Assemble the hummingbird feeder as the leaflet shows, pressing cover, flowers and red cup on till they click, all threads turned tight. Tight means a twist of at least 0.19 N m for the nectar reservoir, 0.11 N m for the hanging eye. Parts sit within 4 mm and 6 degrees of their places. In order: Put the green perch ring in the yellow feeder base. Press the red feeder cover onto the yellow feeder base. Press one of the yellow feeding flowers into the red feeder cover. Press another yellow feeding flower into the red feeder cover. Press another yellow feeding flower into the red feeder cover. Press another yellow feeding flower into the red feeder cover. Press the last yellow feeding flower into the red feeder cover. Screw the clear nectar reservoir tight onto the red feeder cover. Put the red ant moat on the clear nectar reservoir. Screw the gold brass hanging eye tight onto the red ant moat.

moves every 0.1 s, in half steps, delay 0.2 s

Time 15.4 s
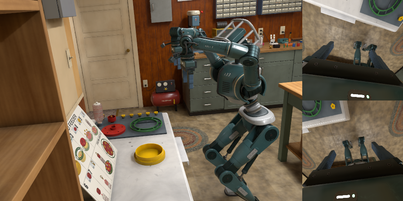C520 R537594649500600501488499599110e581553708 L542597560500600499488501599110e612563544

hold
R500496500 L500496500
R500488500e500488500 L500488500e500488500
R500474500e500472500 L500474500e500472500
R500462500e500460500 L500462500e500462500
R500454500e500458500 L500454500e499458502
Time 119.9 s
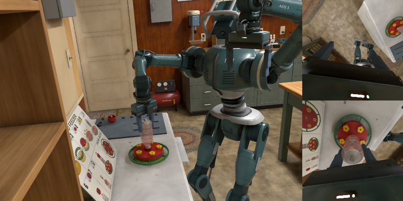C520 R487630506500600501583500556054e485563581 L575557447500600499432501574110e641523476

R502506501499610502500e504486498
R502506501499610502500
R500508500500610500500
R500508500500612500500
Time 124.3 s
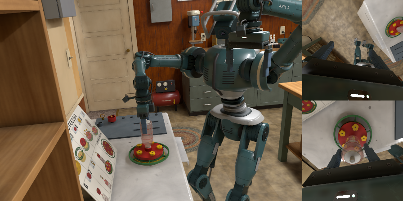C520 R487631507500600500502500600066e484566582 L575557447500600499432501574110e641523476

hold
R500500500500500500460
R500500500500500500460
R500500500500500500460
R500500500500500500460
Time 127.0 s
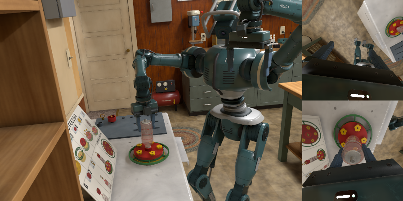C520 R487631507500600500598500520055e485562581 L575557448500600499432501574110e641523476

R503532500498568499500
R503532500498556499500
R503532500500544500500
R503532500501532498500
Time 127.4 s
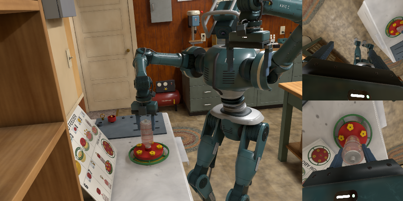C520 R487631507500600500595500470055e486561581 L575557448500600499432501574110e641523476

R502532501501522498500
R499532502501514498500
hold
hold
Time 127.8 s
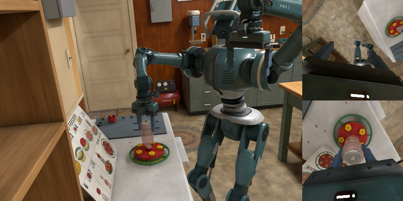C520 R487631507500600500590500456054e486561581 L575557447500600499432501574110e641523476

R499532504
R499532504501504498500
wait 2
R499524504
R499516504
R499510504
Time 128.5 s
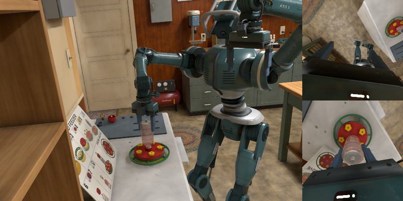C520 R487631507500600499589500454054e486560581 L575557447500600499432501574110e641523476

R499504504
R500502503
R499500502500500500512
hold
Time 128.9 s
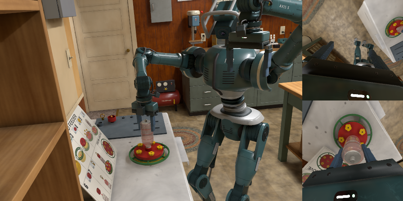C520 R487631507500600500588500453054e486560581 L575557447500600499432501574110e641523476

hold
hold
hold
R502494501
R502484501
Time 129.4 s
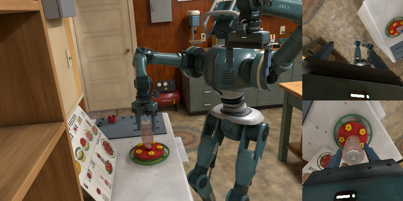C520 R487631507500600500588500453066e486560581 L575557447500600499432501574110e641523476

R500466500
R500452500
R500442500
R497442503
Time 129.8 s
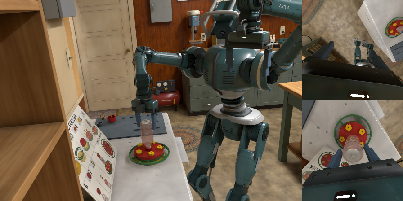C520 R487626507500600500588500453066e486557582 L575557447500600499432501574110e641523476

R491448513501496498500
R484462528501490498500
R470482550500484500500
R458498572500476500500e479494570
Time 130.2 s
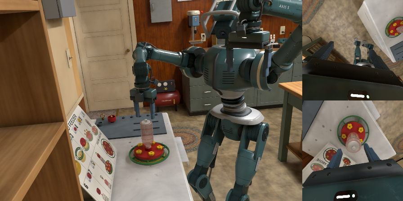C520 R487615508500600500589500454066e487553584 L575557447500600499432501574110e641523476

R451510584500472500500
R450518589500470500500
R447522589502470501500
R446524590502470501500
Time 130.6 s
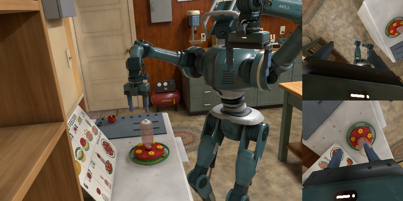C520 R477614525500600499596500472066e481554603 L575557447500600499432501574110e641523476

R447524592501470498500
R448526590501470498500
R447528589502470501500
R448528587502470501500e508520573
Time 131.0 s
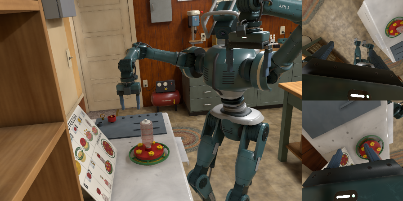C520 R467618543500600500600500492066e480558617 L575557447500600499432501574110e641523476

R450530589500470500500e510520567
R450530589500470500500
R447532589502470501500
R448534587502468501500
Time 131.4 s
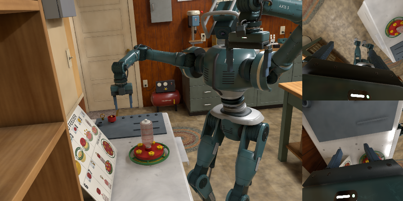C520 R454625564500600499598500518066e482565637 L575557447500600499432501574110e641523476

R448536587500468500500
R449536586500470500500
R449536586502470501500
R451538584502470501500
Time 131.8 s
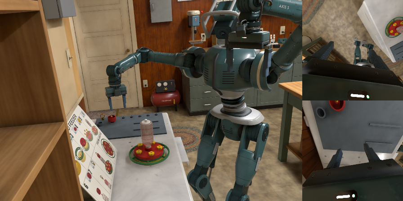C520 R444632581500600499592500538066e484570645 L575557447500600499432501574110e641523476

R453540581500470500500
R457542574500472500500e507510514
R466542558502480501500e503506505
R477538538502486501500e498506499
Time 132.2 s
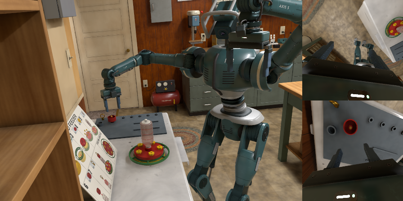C520 R433640600500600499581500558066e487574652 L575557447500600499432501574110e641523476

R490528518
R496516505
R500508500
hold
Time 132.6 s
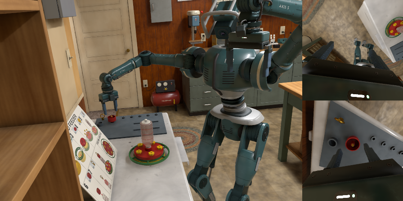C520 R428648609500600500574500567066e487576652 L575557447500600499432501574110e641523476

R500502500
hold
hold
hold
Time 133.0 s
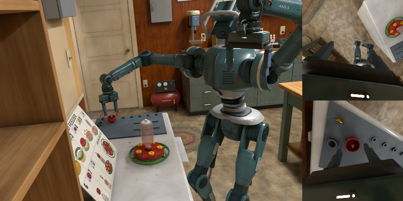C520 R428649609500600500575500567066e487576652 L575557447500600499432501574110e641523476

R500512500
R500526500
R500542500
R500552500
R500542500
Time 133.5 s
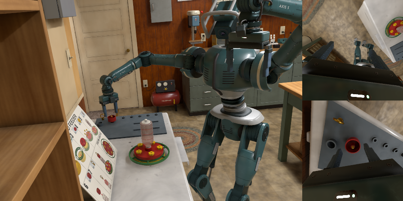C520 R428652609500600500575500567066e487576651 L575557447500600499432501574110e641523476

R500522500
R500508500
R500504500
hold
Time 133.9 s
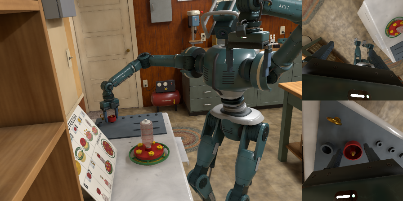C520 R428661609500600500575500567066e485578649 L575557447500600499432501574110e641523476

hold
R500500500500500500460
R500500500500500500460
R500500500500500500460
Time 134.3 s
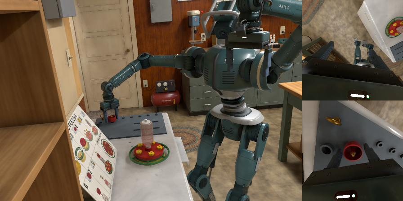C520 R428661609500600500575500567066e485578649 L575557447500600499432501574110e641523476

R500500500500500500460
R500500500500500500490
R500500500500500500490
R500500500500500500490
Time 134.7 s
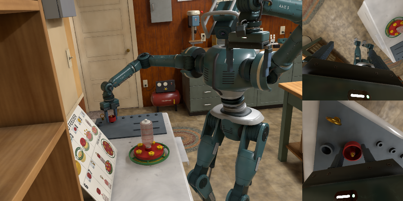C520 R428661609500600500575500567051e485578649 L575557447500600499432501574110e641523476

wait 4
R500492500
R500484500
R501468498
R504454495
R512446484
R523446467
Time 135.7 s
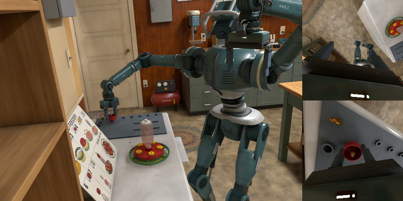C520 R428656609500600500574500567051e486577651 L575557447500600499432501574110e641523476

R537448448
R548452433e498480493
R553454424
R555454421
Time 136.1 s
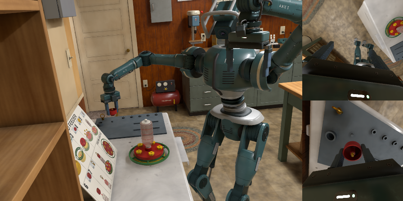C520 R434644600499600500575500567051e487574652 L575557447500600499432501574110e641523476

R555458421
R554458420
R557460419
R557462419
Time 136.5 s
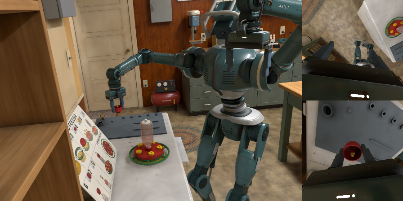C520 R446635583500600500575500567051e484570646 L575557447500600499432501574110e641523476

R558462418e485468447
R558462418
R558464418
R556466417
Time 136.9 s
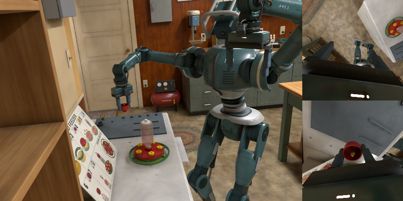C520 R457627567500600501575500567051e482566638 L575557447500600499432501574110e641523476

R556466417
R558468418e499468428
R558470418
R559470416
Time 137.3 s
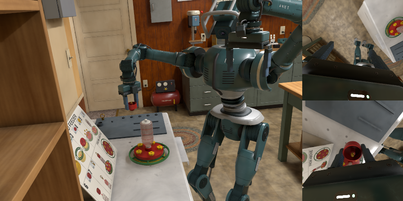C520 R471619547500600501575500567051e480558619 L575557447500600499432501574110e641523476

R559472416
R558474418
R555480421e520480422
R550486427e522484429
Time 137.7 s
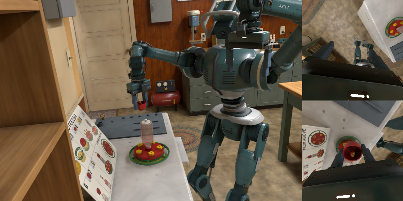C520 R482613531500600501575500567051e481554606 L575557447500600499432501574110e641523476

R538498443e517494446
R527510463
R513514482
R502512494
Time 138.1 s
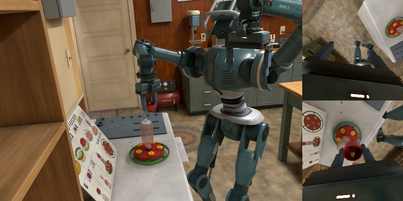C520 R494611515500600501575500567051e486551589 L575557447500600499432501574110e641523476

R500508500
hold
hold
hold
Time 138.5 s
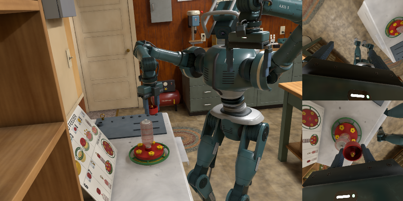C520 R495613513500600500575500567051e486552588 L575557447500600499432501574110e641523476

hold
R500502500
hold
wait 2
R492500493
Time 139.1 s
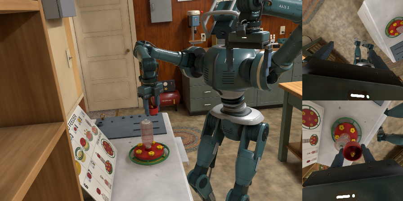C520 R495613513500600500575500567051e486552588 L575557447500600499432501574110e641523476

R484502488
R473506479
R468508472
R473508476
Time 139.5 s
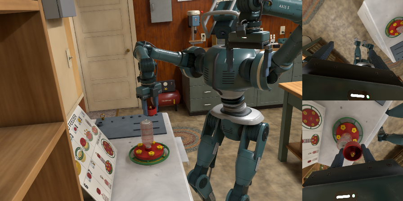C520 R493613511500600500575500567051e486553587 L575557447500600499432501574110e641523476

R482504484
R491502492
R495502496
R498504499
